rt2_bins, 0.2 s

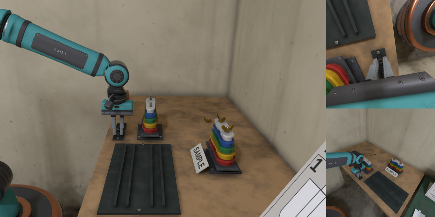R 512 166 25, 0 1 -100, -98 -21 0, 15. Camera 830 -779 465, -15 93 -33, 99 17 3

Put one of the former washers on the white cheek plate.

0 128 128 133 128 128 128 239
